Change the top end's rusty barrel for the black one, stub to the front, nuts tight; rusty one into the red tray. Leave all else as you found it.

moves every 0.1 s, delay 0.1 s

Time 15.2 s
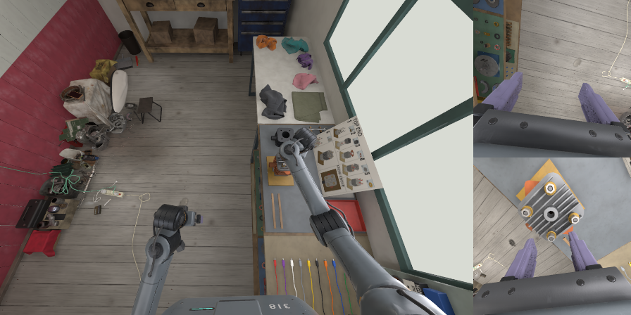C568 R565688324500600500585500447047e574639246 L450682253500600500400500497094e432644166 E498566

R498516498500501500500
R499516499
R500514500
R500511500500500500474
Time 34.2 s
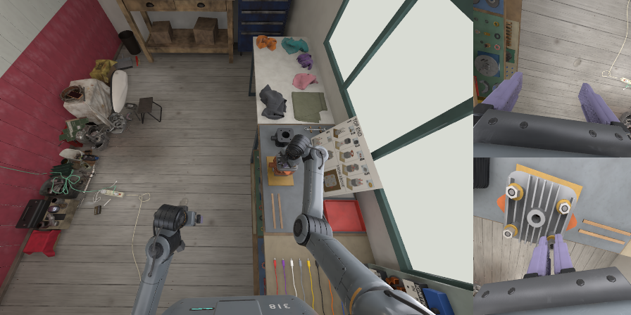C568 R564697323500600500553500415012e561642243 L450683253500600500400500497094e432644166 E498566

R500497500500446500500e496501500
R500497500500450500500e497500501
R500497500500470500500
R499499500500490500500
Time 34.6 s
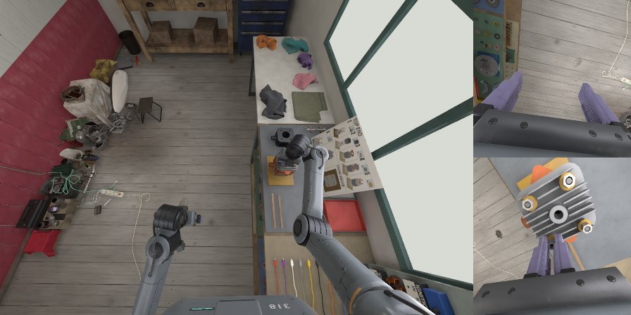C568 R564696323500600500597500475012e561642243 L450682253500600500400500497094e432644166 E498566

R500501499
hold
R500499500500502500500
R501492499500508500500
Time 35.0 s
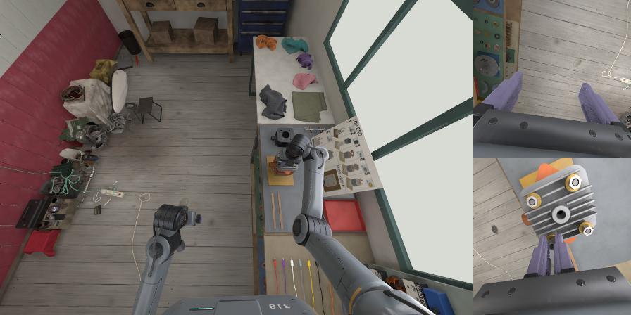C568 R564696323500600500598500478012e561642243 L450683253500600500400500497094e432644166 E498566

R505485497500516500500
R517487490500525500500
R530492482499532500500
R541496474499539500500
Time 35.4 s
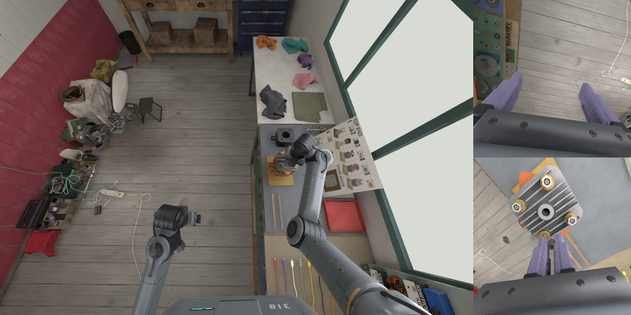C568 R569691320500600500587500451012e556643241 L450682253500600500400500497094e432644166 E498566

R547497471500543500500
R550500469500545499500
R549503470500547499500
R545511472500548500500
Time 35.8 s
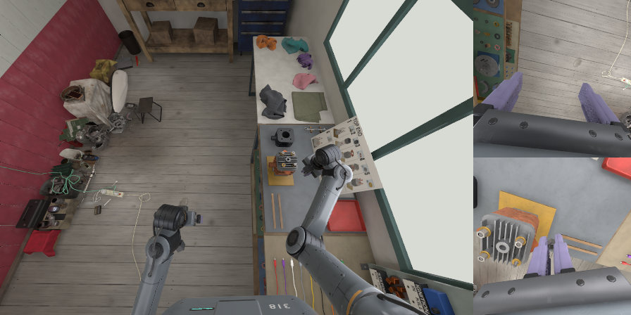C568 R590691307500600500538500408012e556646232 L450682253500600500400500497094e432644166 E498566

R540520475500548500500
R532531480500548499500
R525540485500548499500
R519549488500547500500
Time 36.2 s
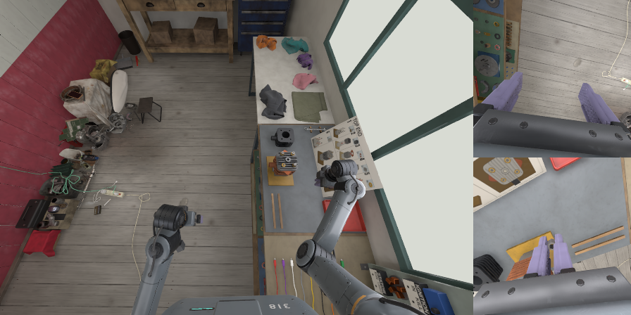C568 R606702297500600500466500406012e564650222 L450682253500600500400500497094e432644166 E498566

R514555491500546500500
R511558493500545500500
R511557494501544499500
R510553494501542499500
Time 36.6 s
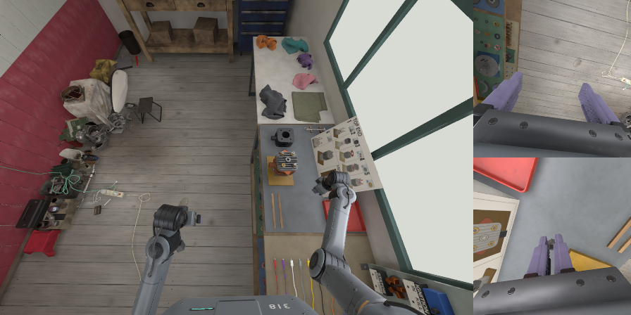C568 R612726293499600499413499451012e573650215 L450682253500600500400500497094e432644166 E498566

R508548494501537500500
R505536497500526500500
R502525499500515499500
R501517500500507499500
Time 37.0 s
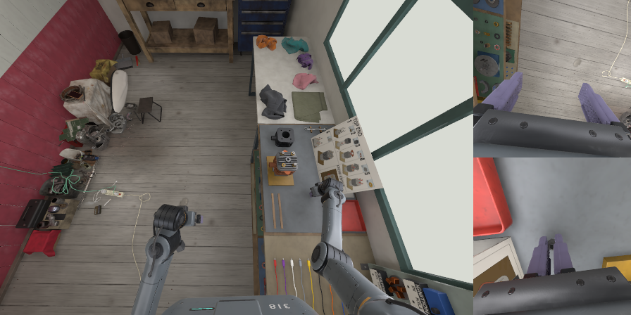C568 R616744291500600500400500497012e575649220 L450682253500600500400500497094e432644166 E498566

R499512499
R499506501
R499502501
hold
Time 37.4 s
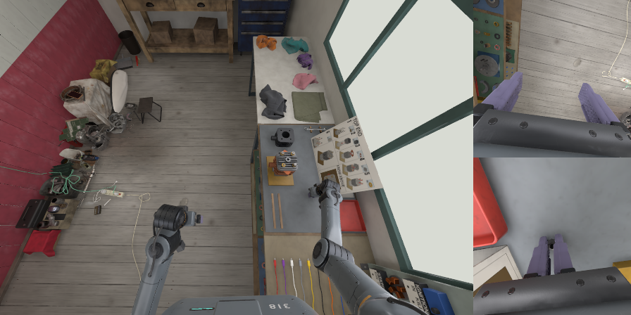C568 R616748291500600500400500501012e577648223 L450682253500600500400500497094e432644166 E498566

hold
R499501501501500500514
hold
R499501501500500500500
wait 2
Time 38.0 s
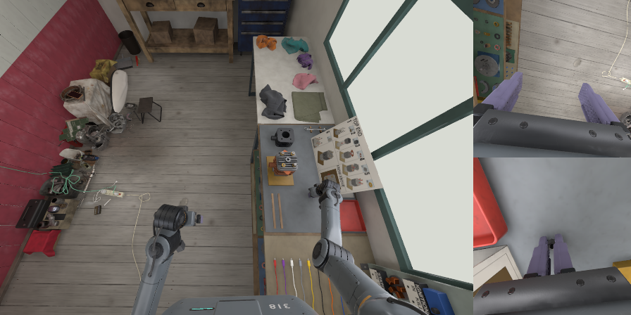C568 R616748291500600500400500501015e576648223 L450682253500600500400500497094e432644166 E498566

hold
hold
hold
R500490500500509500500
R499477501500519500500
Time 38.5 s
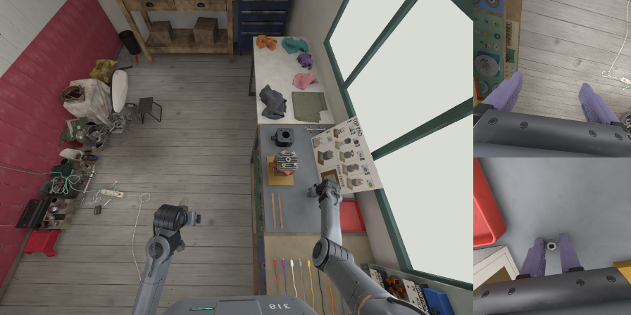C568 R616748291500600500400500501026e577648223 L450682253500600500400500497094e432644166 E498566

R497463503500531500500
R496452505500542500500
R495446506500548500500
R495444507500550500500
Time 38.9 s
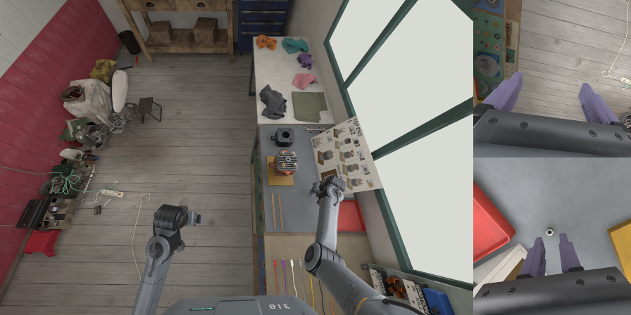C568 R615733292500600500410500545026e569650219 L450682253500600500400500497094e432644166 E498566

R495443508500551500500
R494444509499551501500
R491449512499550501500
R488456516500550500500
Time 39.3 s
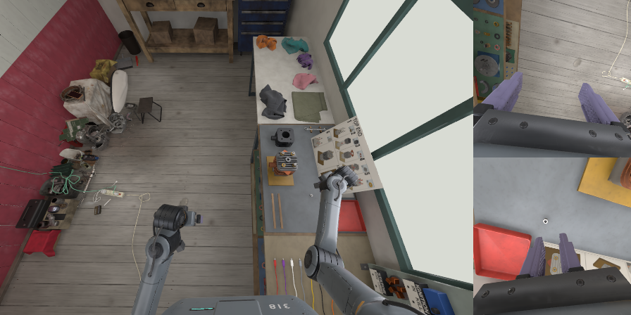C568 R613709295500600500466500594026e571650218 L450682253500600500400500497094e432644166 E498566

R483465522500551500500
R479474528499551501500
R474483535499550501500
R471491539500550500500
